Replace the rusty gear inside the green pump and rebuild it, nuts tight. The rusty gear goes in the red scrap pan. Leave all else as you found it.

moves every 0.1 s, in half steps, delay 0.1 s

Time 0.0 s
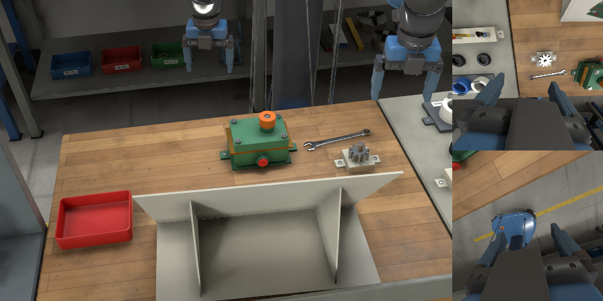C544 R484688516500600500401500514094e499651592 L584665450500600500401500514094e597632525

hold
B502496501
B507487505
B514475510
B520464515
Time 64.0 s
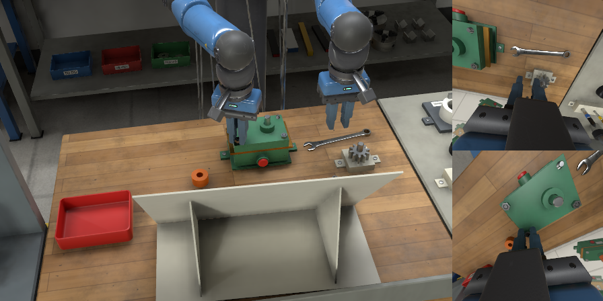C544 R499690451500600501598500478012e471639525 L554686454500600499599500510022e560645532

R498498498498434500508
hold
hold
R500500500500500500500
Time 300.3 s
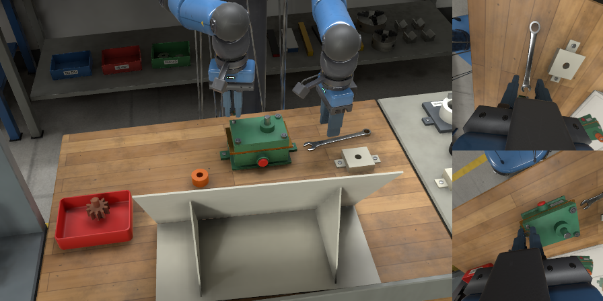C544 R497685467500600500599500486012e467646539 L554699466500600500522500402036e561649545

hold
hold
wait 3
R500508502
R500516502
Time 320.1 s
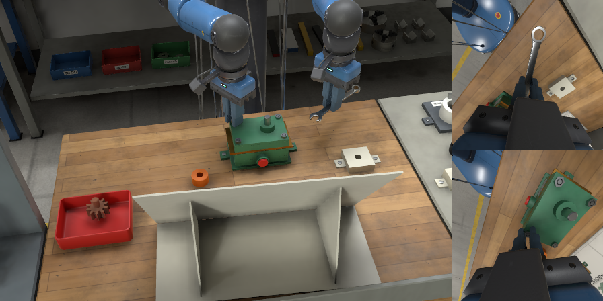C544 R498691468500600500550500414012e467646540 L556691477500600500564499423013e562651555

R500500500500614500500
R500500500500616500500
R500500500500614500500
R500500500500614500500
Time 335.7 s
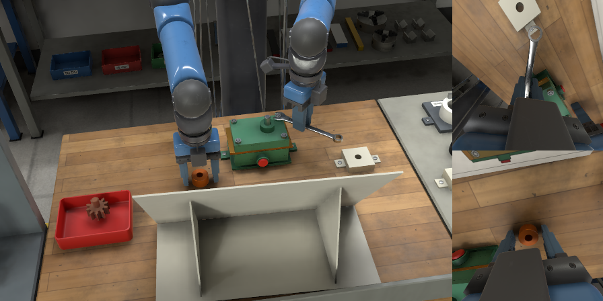C544 R477710440500600500400500491056e464636517 L535691460501600501431501427014e555646535

L484498484496528502500
R498502498500500500460 L486498486498522502500
R498502498500500500460 L488498487498516502500
R498502498500500500460
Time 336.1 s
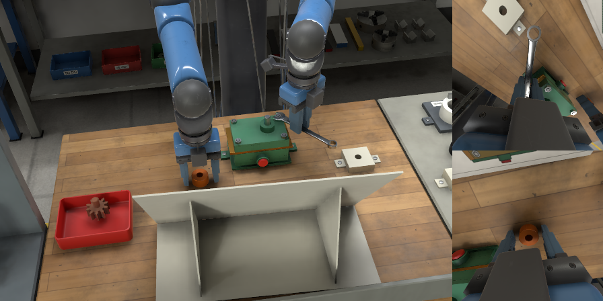C544 R477710440500600500400500490056e464636517 L534691459501600501423501437015e554645534

hold
R498502498500500500460
R498502498500500500490
R498502498500500500490
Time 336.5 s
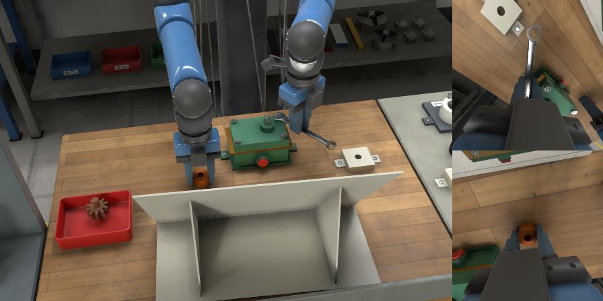C544 R477710440500600500400500491037e464636517 L534691459501600501422501438015e554645534

R498502498500500500490
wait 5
R498502496
R497504494
hold
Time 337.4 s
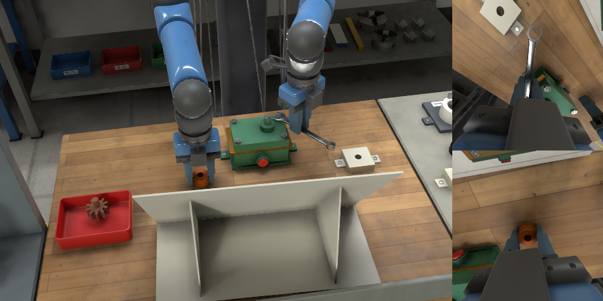C544 R477710439500600500400500491037e464635517 L534691459501600501422501438015e554645534

hold
R496504498
hold
L491498491496506500500
R498494498 L493498495496498500500
R496480498 L498498498496488502500
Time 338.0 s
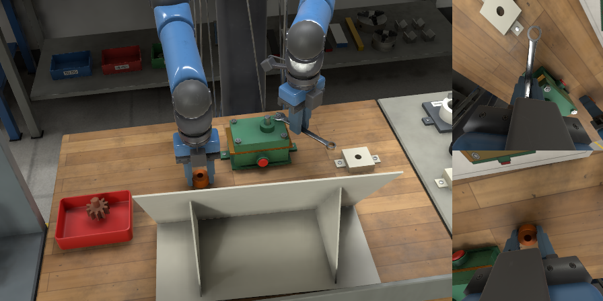C544 R477709439500600500400500491037e464636517 L534691459501600501423501436014e554645534

R484466500 L506498501498482502500
R468458502 L512498503500480500500
R442454507 L518494498500486500500
R421456509 L521490491498494500500
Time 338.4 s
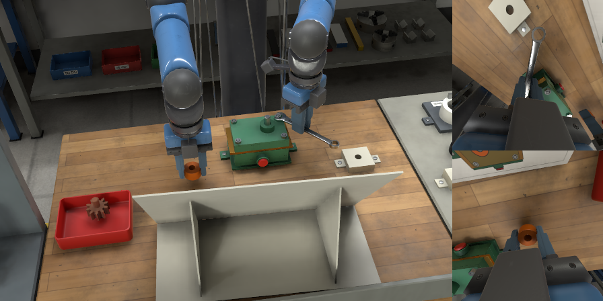C544 R469700440500600499400500491037e460638520 L536691459500600500431500428013e555646535

R406456509 L515478490
R402458510 L505468493500498500500
R408460509 L504476483500494500500
R418464508 L506492467500490500500
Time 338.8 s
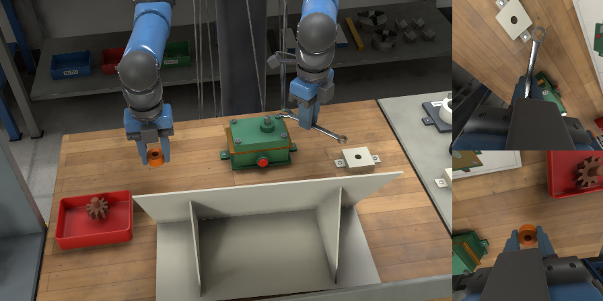C544 R449691442500600499400500491037e453639522 L539686456500600500433500426013e556645533

R442472505 L510504450500488500500
R466482502 L513514442500484500500
R484492502 L512514452500486500500
R496498500 L508508469500492500500
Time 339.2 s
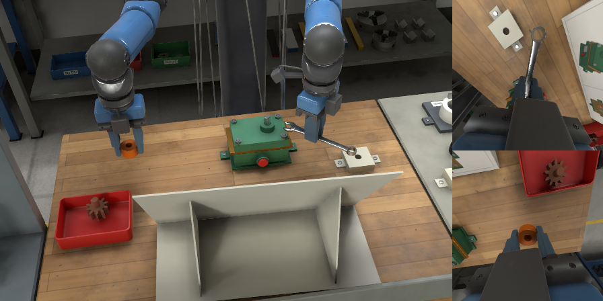C544 R440687443500600500400500491037e450639522 L541688445500600500441500419013e555640523

L504502485
hold
hold
hold
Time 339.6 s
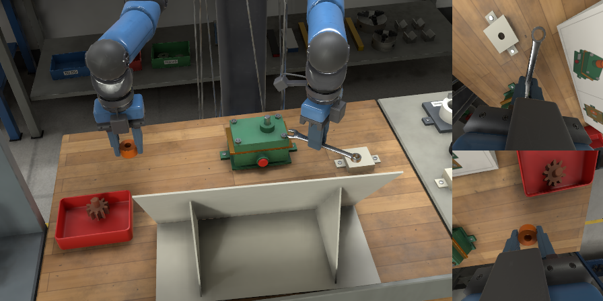C544 R440687443500600500400500491037e450639522 L541689443500600500442500418013e555639521

hold
hold
hold
hold
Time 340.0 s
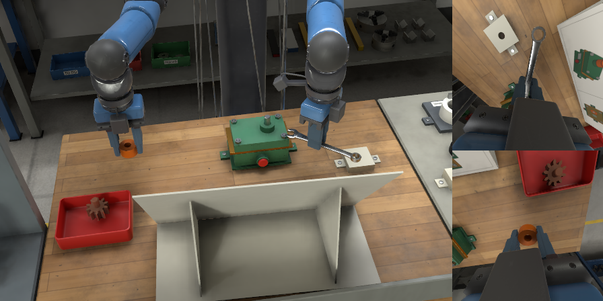C544 R440687443500600500400500491037e450639522 L541689443500600500442500419013e555639521

hold
hold
hold
R502496502
R502496504
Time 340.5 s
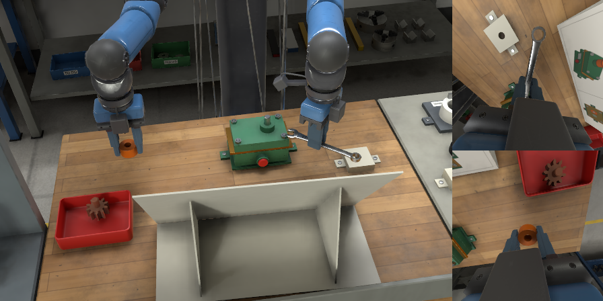C544 R440687443500600500400500491037e450639522 L541689443500600500442500419013e555639521

hold
hold
L500504502
L500508502
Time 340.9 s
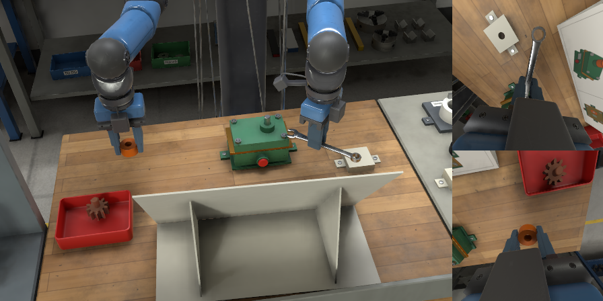C544 R440687444500600500400500491037e450639523 L541689443500600500442500419013e555639521

L500510500498500498500
L500510500
L498506502500500500500
L496500502
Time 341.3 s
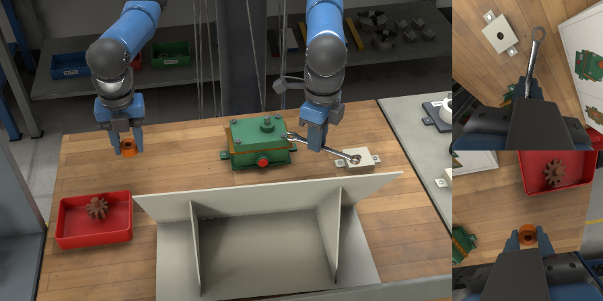C544 R440687444500600500400500491037e450639522 L541691443501600499442500419013e555640522

L494498503
L494498503
L496498500
L496498500
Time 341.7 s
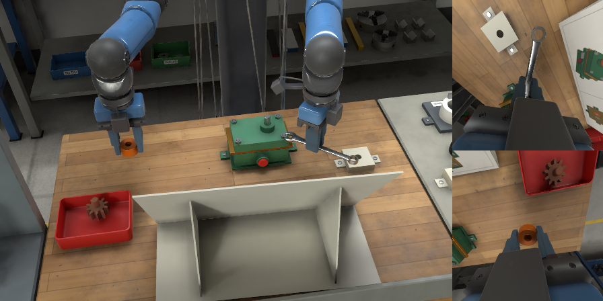C544 R440687444500600500400500491037e450639522 L540691444500600500442500419013e555640522

L496498500
L496498502
hold
hold
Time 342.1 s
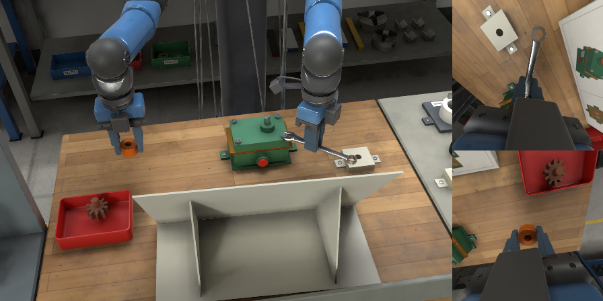C544 R440687444500600500400500491037e450639522 L540691444500600500442500419013e555640522

L500500500
hold
hold
L496498502
L490498503
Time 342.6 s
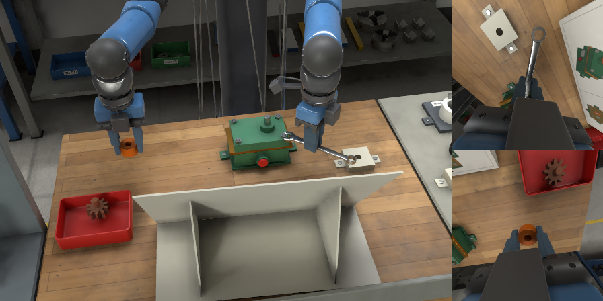C544 R440687444500600500400500491037e450639522 L539691444500600500442500419013e554640522

L490500503
L494500503500502500500
L494498499500508500500
L493498493500518500500
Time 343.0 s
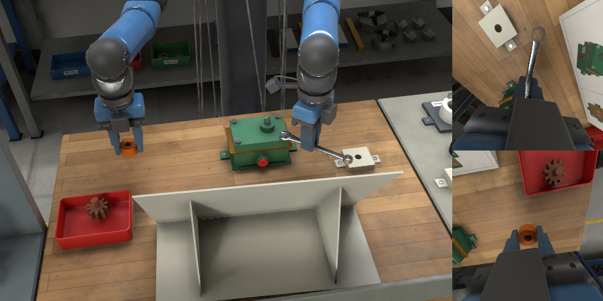C544 R440687444500600500400500491037e450639522 L538691444500600500441500419013e554640523

L489498489500528500500
L486498488500534500500
L484498488500536502500
L484498488500538502500
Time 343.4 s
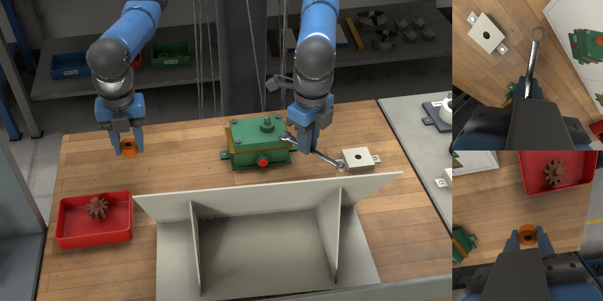C544 R440687444500600500400500491037e450639522 L536691442501600500425500434013e553638520

L482498488500538502500
L481498490500538500500
L481498490500538500500
L479498492500538502500
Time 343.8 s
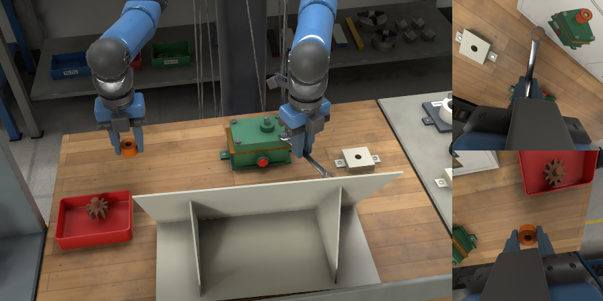C544 R440687444500600500400500491037e450639522 L532691439501600500410501457013e551637517

L479498492500540502500
L477498495500540502500
L477498495498540502500
L475498497500540502500
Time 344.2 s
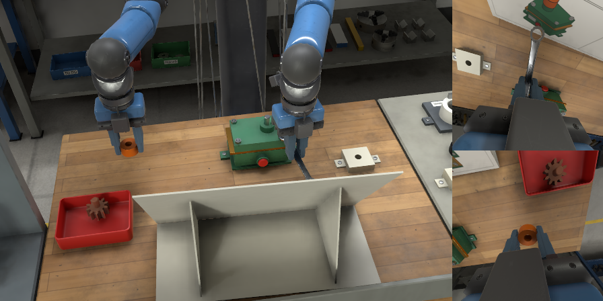C544 R440687444500600500400500491037e450639522 L528691438500600500401500486014e549635515

L476498499500540502500
L474498501500542502500
L474498501500542502500
L474498503500542502500
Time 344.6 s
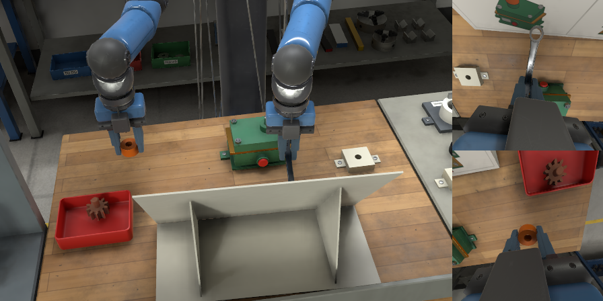C544 R440687444500600500400500491037e450639522 L524691437500600500401501513014e547634514

L472498505500542502500
L473498507500542502500
L473498509500544502500
L473498511500544502500
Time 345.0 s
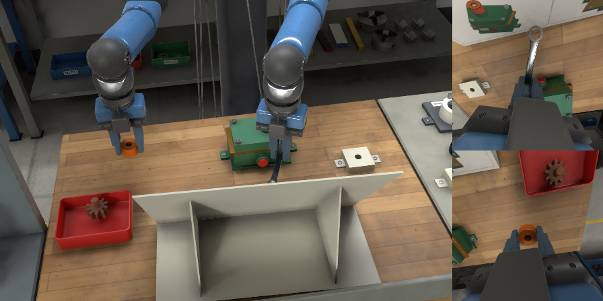C544 R440687443500600500400500491037e450639522 L520691438501600500408501539014e545633514

L475498511500538502500
L477498511500532502500
L481498510500528502500
L483498510500522502500
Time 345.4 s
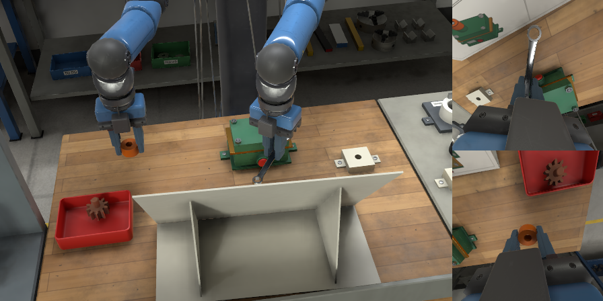C544 R440687443500600500400500491037e450639522 L518691439501600500417501556015e544634515

L485498510500516504500
hold
hold
L493498505500498502500
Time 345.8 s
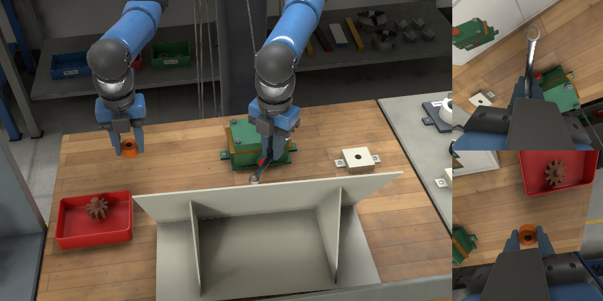C544 R440687443500600500400500491037e450639522 L517691440500600499420501559015e544634515

L496498502500486502500
L502498498500480502500
L507498491500478502500
L504496481500482502500
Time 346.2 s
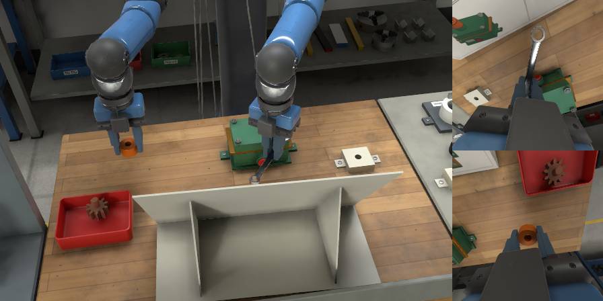C544 R440687444500600500400500491037e450639523 L518691439500600500413500550013e545634515

L497494476
L496482482
L495470493
L486470498500494500500
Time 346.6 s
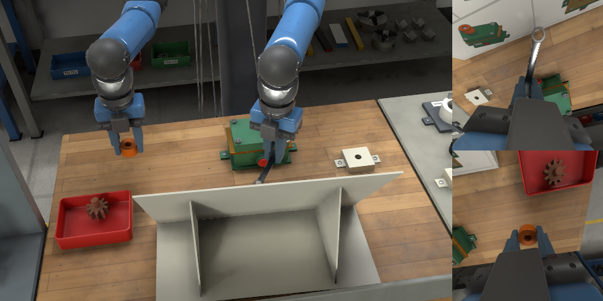C544 R440687444500600500400500491037e450639523 L517688435499600500411499545013e544631511

L471480497500490498500
L451496494500486498500
L434508488500482500500
L430512486500480502500
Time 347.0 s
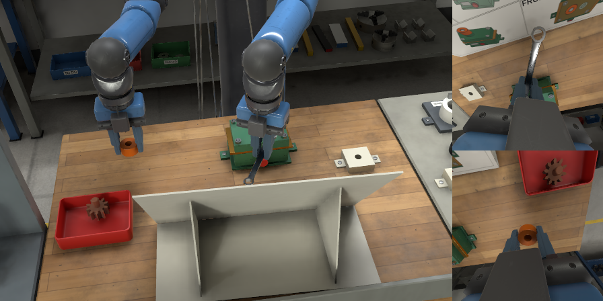C544 R440687444500600500400500491037e450639523 L509686434500600500407500537013e540628509

L434512488498482502500
L451508492498486500500
L471502497500492500500
L488498501500496500500
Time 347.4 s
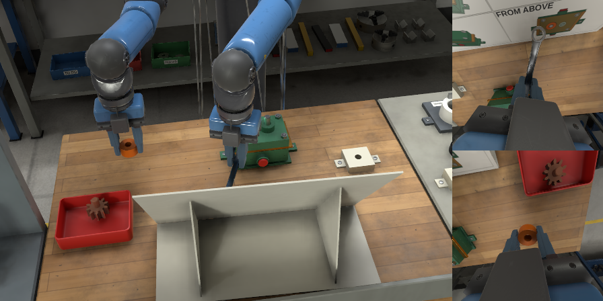C544 R440687444500600500400500491037e450639522 L497689432500600500403500525013e533619503

L498498500
hold
hold
hold
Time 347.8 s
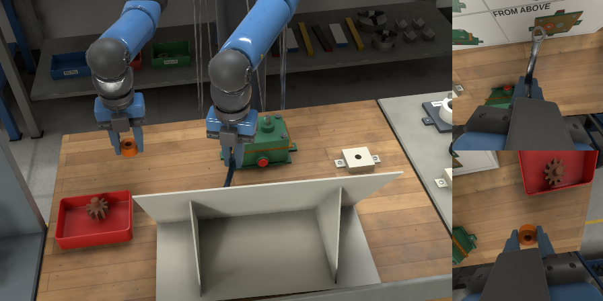C544 R440687444500600500400500491037e450639523 L496689432500600500403500524013e531618503

hold
hold
L500504500
L502508500500498500500
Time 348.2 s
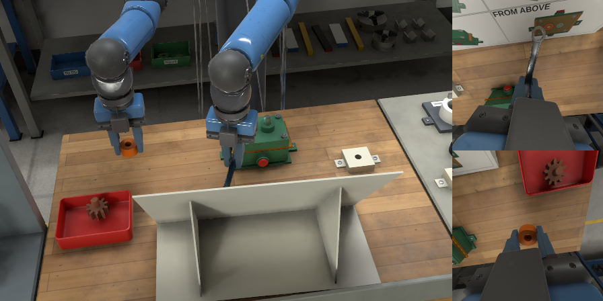C544 R440687444500600500400500491037e450639522 L496689432500600500403500524013e531618503

L502510500
L500510500
L500506502
L500500504
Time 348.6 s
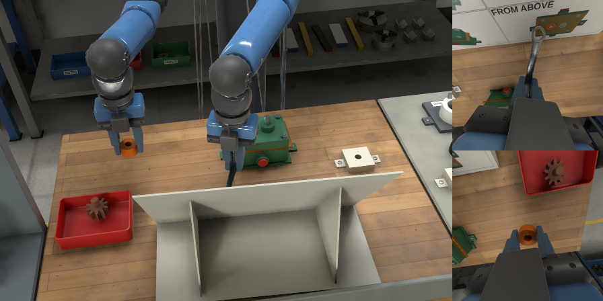C544 R440687444500600500400500491037e450639522 L496691432500600500403500524013e531617502

L501498506
L499498508
hold
L498498504
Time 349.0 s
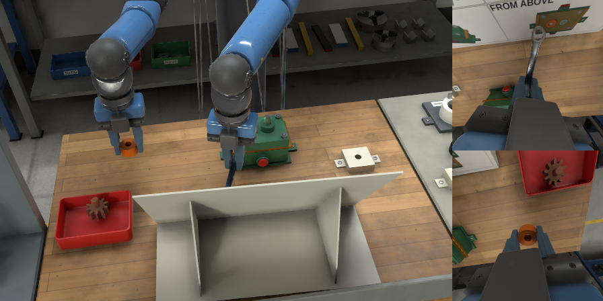C544 R440687444500600500400500491037e450639522 L496691433500600500403500524013e531619503

hold
L498500504
hold
hold
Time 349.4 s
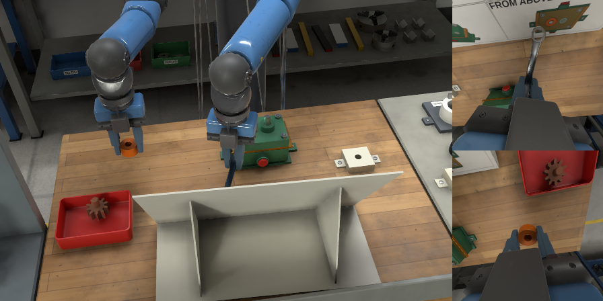C544 R440687444500600500400500491037e450639522 L496691433500600500403500524013e532619504

hold
L501498506
L499498510
L499500510
L499498508
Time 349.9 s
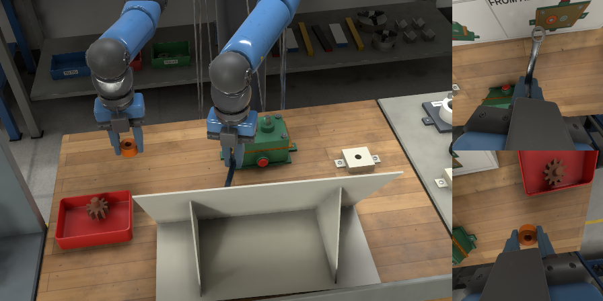C544 R440687444500600500400500491037e450639522 L496691435500600500403500524013e532621505

L495498507500508502500
L490500503500518502500
L485500506500528500500
L483498506500534500500
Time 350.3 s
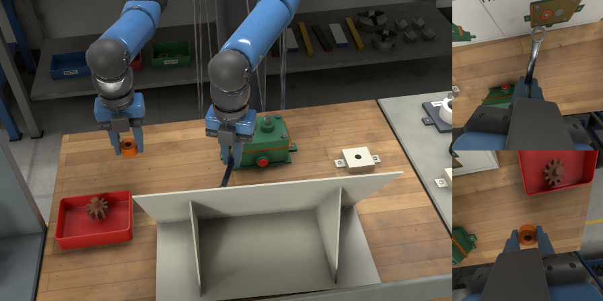C544 R440687444500600500400500491037e450639522 L494691436500600500405500533013e531621506

L481498508500536500500
L481498510500538500500
L481498512500538500500
L481498512500538500500
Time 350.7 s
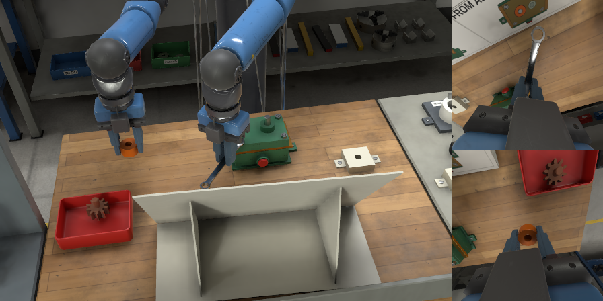C544 R440687444500600500400500491037e450639522 L491691437500600500418500557013e529621507

L482498514500540502500
L484498516500540502500
L484498518500540500500
L484498518500540500500
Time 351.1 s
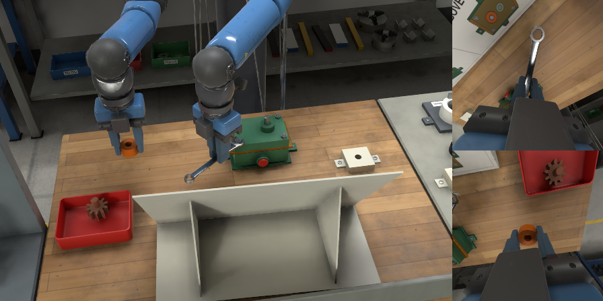C544 R440687444500600500400500491037e450639522 L488691440500600500436500577013e528622509

L486498520500540502500
L486498522502540502500
L489498524502542500500
L489498524502542500500
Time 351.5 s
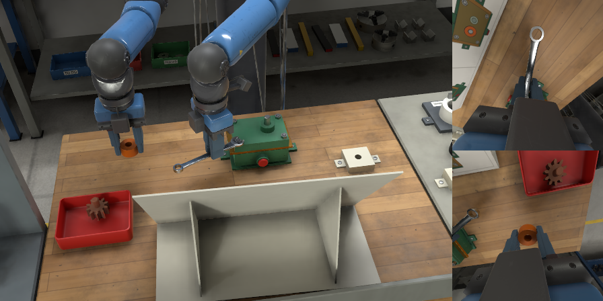C544 R440687443500600500400500491037e450639522 L485691443500600500456500590014e528624511

L491498525502542500500
L493498527502542502500
L495498527502542502500
L495498529502544500500
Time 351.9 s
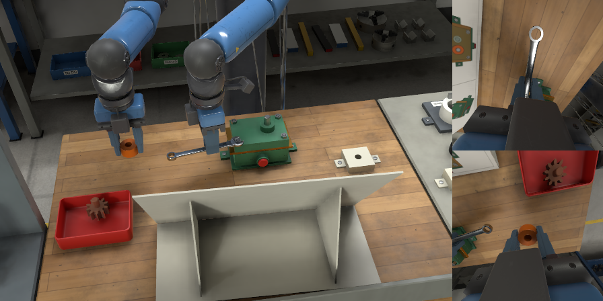C544 R440687443500600500400500491037e450639522 L484691447500600500483500599014e528627514

L497498529502544500500
L500498530502544500500
L501498528502538502500
L501498526502534502500
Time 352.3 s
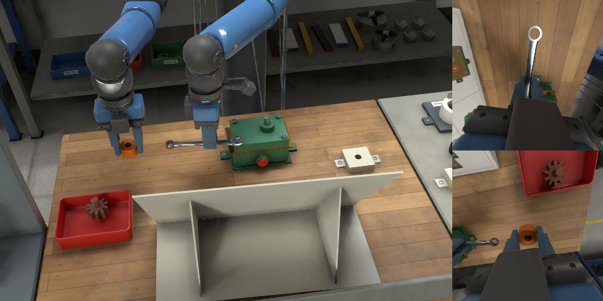C544 R440687443500600500400500491037e450639522 L483691451500600499513501599015e530630518

L503498524502528500500
R500496504500500500500 L502498520502522500500
L502498518
L502498516504510500500
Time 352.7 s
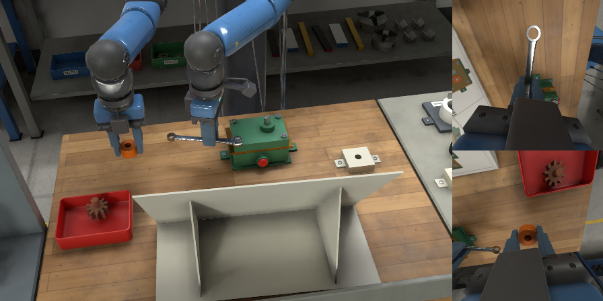C544 R440687443500600500400500491037e450639522 L484691453500600498526502597015e530632520

hold
hold
L501498508504496500500
L500498504504486500500
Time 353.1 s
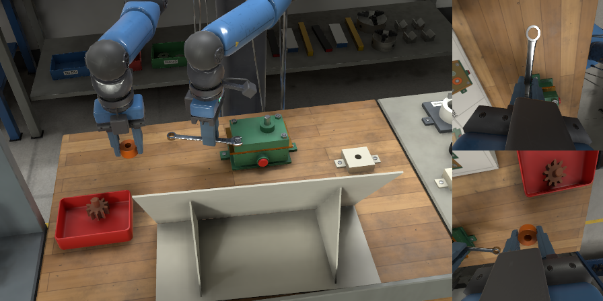C544 R440687443500600500400500491037e450639522 L484691453500600499524501597014e530631519

L498498496502480500500
L493498491502478500500
L483498490500484500500
L477494493500492500500
